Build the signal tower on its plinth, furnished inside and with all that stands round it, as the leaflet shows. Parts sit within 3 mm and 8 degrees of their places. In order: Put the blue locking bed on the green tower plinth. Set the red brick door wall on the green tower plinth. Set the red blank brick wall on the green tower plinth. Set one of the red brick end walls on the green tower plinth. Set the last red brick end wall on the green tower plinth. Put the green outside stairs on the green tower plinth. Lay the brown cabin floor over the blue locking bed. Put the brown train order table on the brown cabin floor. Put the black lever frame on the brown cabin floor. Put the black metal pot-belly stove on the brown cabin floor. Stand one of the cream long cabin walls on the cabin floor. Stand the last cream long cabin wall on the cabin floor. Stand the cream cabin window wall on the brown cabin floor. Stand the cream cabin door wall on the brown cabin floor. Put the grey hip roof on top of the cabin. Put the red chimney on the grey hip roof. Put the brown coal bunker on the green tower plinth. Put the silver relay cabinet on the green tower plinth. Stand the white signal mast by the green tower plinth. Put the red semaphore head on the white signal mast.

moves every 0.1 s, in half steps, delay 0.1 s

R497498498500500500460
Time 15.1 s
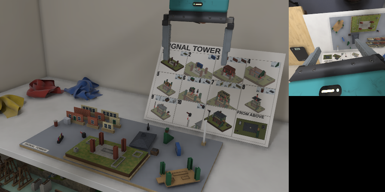C521 R528536396500600500404500529110

R497500505500498500460
R496506514500494500460
R495532527500490500460
R494570541500484500465
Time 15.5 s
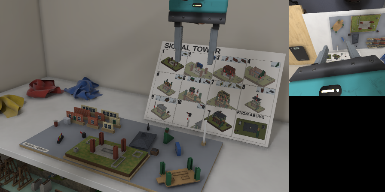C521 R528537397500600500404500527047

R495604551500482500500
R494622557500478500500
R494628557501478498500
R494630557501478498500
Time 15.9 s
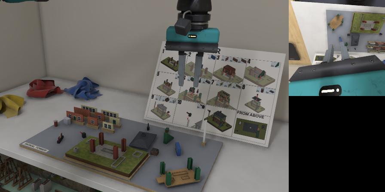C521 R527555407500600500401500516022

R493630559501478498500
R495630560502480501500
R495624555502480501500
R495618548502482501500
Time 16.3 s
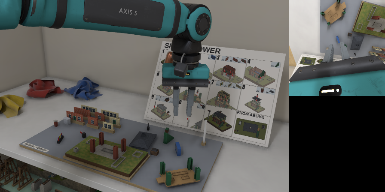C521 R527579417500600500400500503022

R495598536501486498500
R495574525501490498500
R497544512
hold
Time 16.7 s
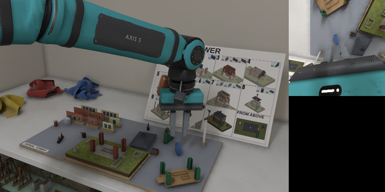C521 R526597424500600500400500494022

hold
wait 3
R497496498
R497494498
hold
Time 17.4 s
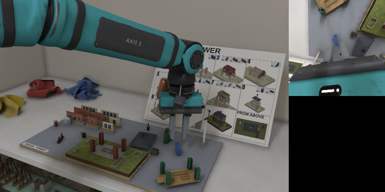C521 R526598424500600500400500494022

hold
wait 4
R499516495
R502534489
R502548489
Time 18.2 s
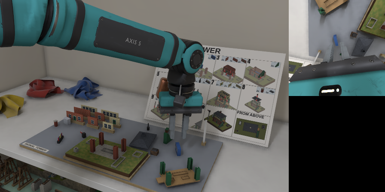C521 R526598424500600500400500494022

R500546493
R498528496
R498512499
R498500499
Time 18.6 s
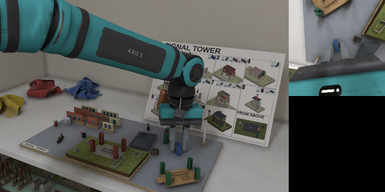C521 R526607423500600500400500494022

hold
hold
R498496499500500500478
hold
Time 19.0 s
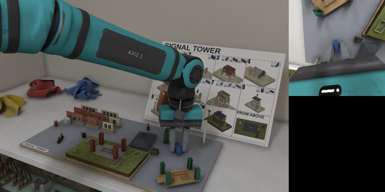C521 R526607423500600500400500494019

hold
hold
R497486498
R494464499500498500500
R473444495500484500500
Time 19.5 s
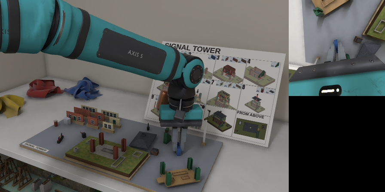C521 R526607423500600500400500494009

R438434491500464500500
R400438488500442500500
R374446486500424500500
R360454482500416500500
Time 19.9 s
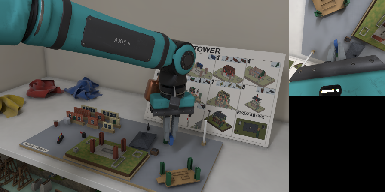C521 R518597422500600500403500475009

R352458482499412502500
R360462482501416503500
R372468485501422503500
R399496486501438503500
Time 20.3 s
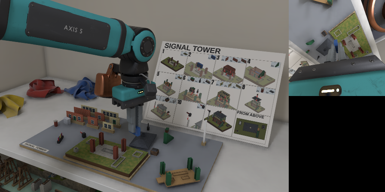C521 R493589419501600500429501430009

R426538491499456502500
R456568495499474502500
R479570497
R492548498
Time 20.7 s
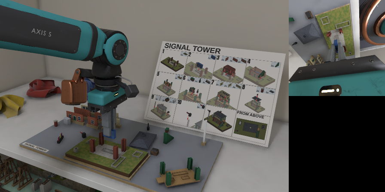C521 R478594417500600500454500411009

R497524498
hold
hold
hold
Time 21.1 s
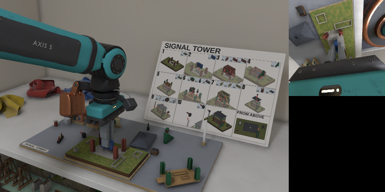C521 R477600417500600500455500410009

hold
hold
R498496499500498500500
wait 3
R500502500
R502506501
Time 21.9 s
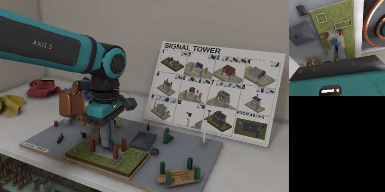C521 R477600417500600500456500410009

R502510501
R500510500
R498510499
R498508499
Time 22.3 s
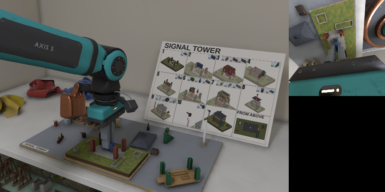C521 R478602417500600500456500410009

hold
hold
R498500499
hold
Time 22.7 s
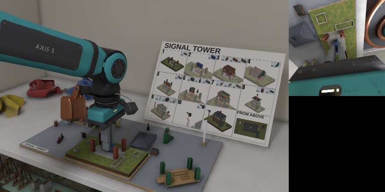C521 R478603417500600500456500410009

hold
R498500499500500500515
R498500499500500500505
hold
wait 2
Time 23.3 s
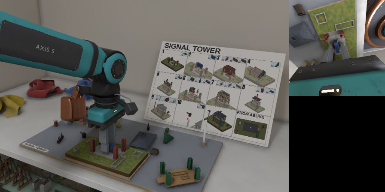C521 R478603417500600500456500410024

hold
hold
hold
R498484499
R498460499
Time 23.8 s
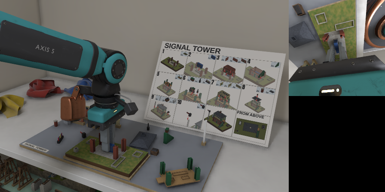C521 R478603417500600500456500410014

R489440510
R476432528
R454444559
R433466590
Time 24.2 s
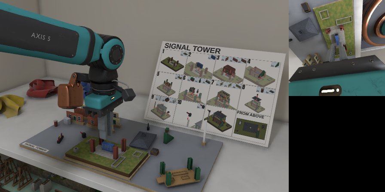C521 R475594420500600500456500410014

R417488613
R410500624
R407502626
R407502626
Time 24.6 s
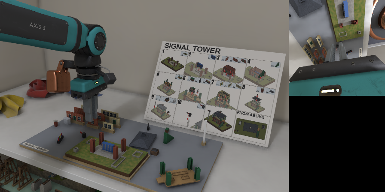C521 R461591440500600499456500410014

R408502624
R412504617
R427514596
R451526564
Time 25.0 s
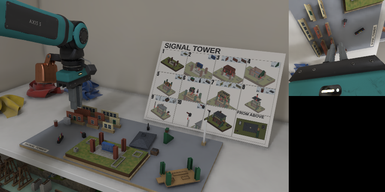C521 R445592462500600499456499410014

R474530531
R491520511
hold
hold
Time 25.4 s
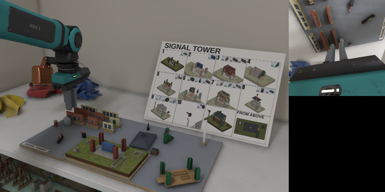C521 R440596468500600500456500410014

hold
hold
hold
R501498498
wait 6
R508510495
R515524495
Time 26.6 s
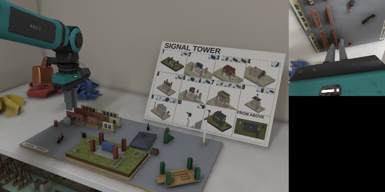C521 R441597468500600500456500410014

R515534495
R508532498
R501520498
hold
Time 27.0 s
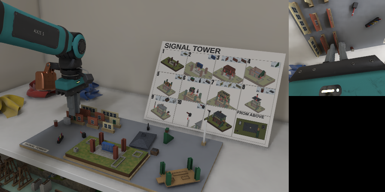C521 R443602468500600500456500410014

hold
hold
R501498498500500500486
hold
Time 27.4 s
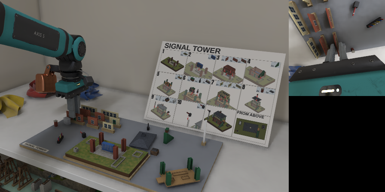C521 R443603468500600500456500410014

hold
R498498499
R498496499
R498490499
R499480497
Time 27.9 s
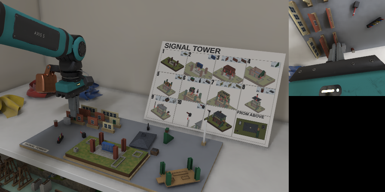C521 R443603468500600500456500410002

R499464497
R500450496
R506428485
R517418471502500501500
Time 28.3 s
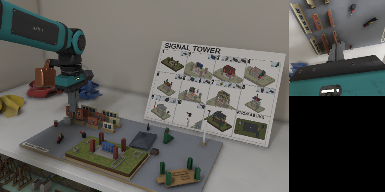C521 R443597467500600500456500410002

R532432442
R547458416501500503500
R560482394501500503500
R567490384501500503500
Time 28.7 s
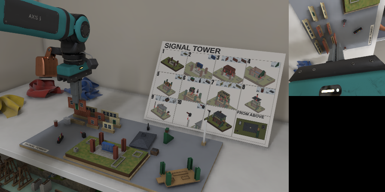C521 R449586457498600501456500410002

R570492379501500503500
R570492379501500503500
R571492377501500503500
R568492378501500503500
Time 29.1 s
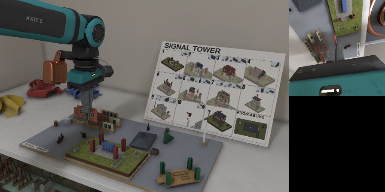C521 R462585436496600502456500410002

R564494384501500503500
R557498396
R542510425499500502500
R527518451
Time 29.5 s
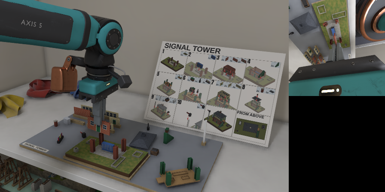C521 R473585416494600504457500410002

R513518478
hold
hold
hold
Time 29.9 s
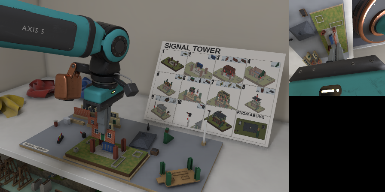C521 R476587412493600503456500410002

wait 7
R497496498
hold
hold
hold
R498502499
R498508499503502499500
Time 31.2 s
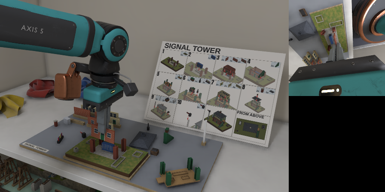C521 R475587412493600503456500410002

R498510499
R499510497
R499510497
R499508497499500497500
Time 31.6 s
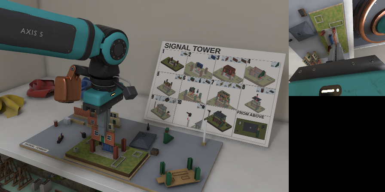C521 R475589412494600504456501410002

R498510499495500492500
R497512498494500487500
R496522500494500490500
R496532500497500493500
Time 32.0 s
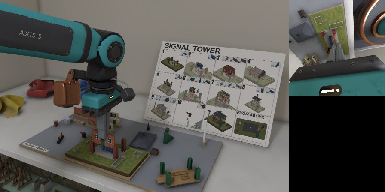C521 R475592412499600501456501410002

R498538499
R498538499
R498524499
hold
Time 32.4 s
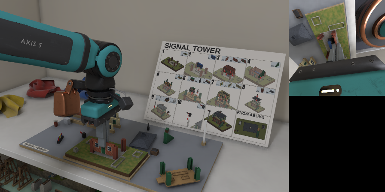C521 R475598412500600500456500410002

hold
hold
R498498499500500500514
R499498497500500500510
hold
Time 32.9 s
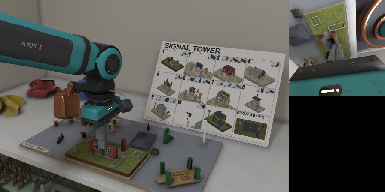C521 R475599412500600500456501410005

hold
R498490499
R498476499
R498454499
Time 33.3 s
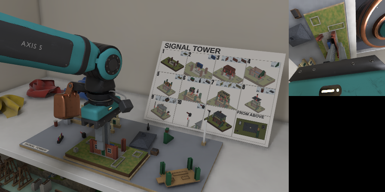C521 R475599412500600500456500410012

R498436499
R498432499
R498444499
R494462510
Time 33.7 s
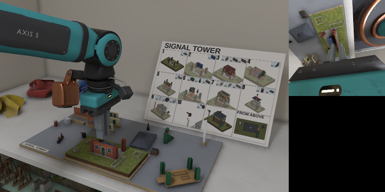C521 R475590412500600501456501410012

R485480533
R470492566
R454498601
R443500627
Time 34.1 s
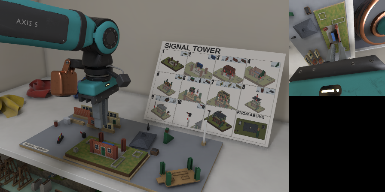C521 R473585417500600500456500410012

R438498640
R436498643
R436498643
R436498643
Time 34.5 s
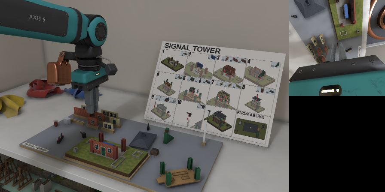C521 R463585441501600500456500410012

R438498644
R442504633
R450512612
R466536577502498501500
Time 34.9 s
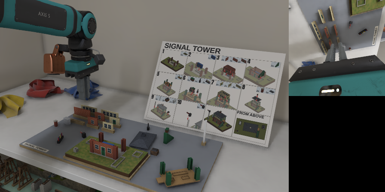C521 R452585466501600500456500410012

R481570540
R495588513
R499584502
R499554497
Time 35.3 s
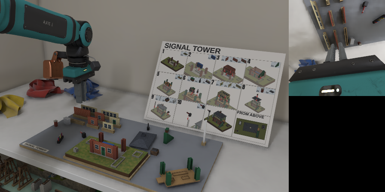C521 R447596477500600500456500410012

R499526497
hold
hold
hold
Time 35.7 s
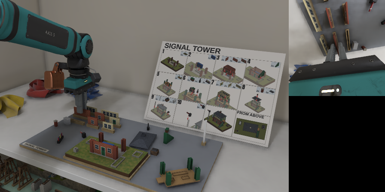C521 R447603477500600500456500410012

hold
R500498500500500500488
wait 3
R499496497
R499490497
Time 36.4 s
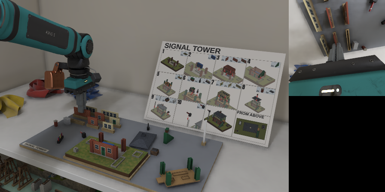C521 R447603477500600500456500410002

R499480497
R499464497
R500450496
R507430488
